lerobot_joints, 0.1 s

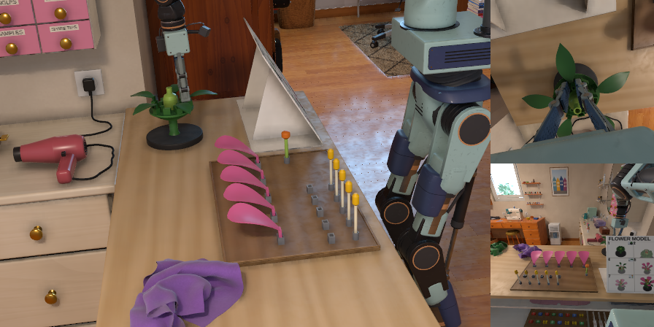R joints -12 77 -55 50 55 76 147, 683 -92 914, -5 -1 -100, -9 100 0, 17. Torso joints 438. Base. Camera 650 1708 1527, -6 -90 -42, -99 10 -7
{"j1.pos": -12.4, "j2.pos": 76.9, "j3.pos": -54.9, "j4.pos": 50.2, "j5.pos": 54.5, "j6.pos": 75.6, "j7.pos": 146.6, "grip.pos": 12, "t1.pos": 438.1, "forward.pos": 0.0, "left.pos": 0.0, "turn_left.pos": 0.0}

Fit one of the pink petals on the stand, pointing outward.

{"j1.pos": -14.0, "j2.pos": 74.1, "j3.pos": -55.3, "j4.pos": 52.2, "j5.pos": 53.3, "j6.pos": 76.7, "j7.pos": 145.8, "grip.pos": 20, "t1.pos": 438.2, "forward.pos": -0.1, "left.pos": -0.1, "turn_left.pos": 0.0}
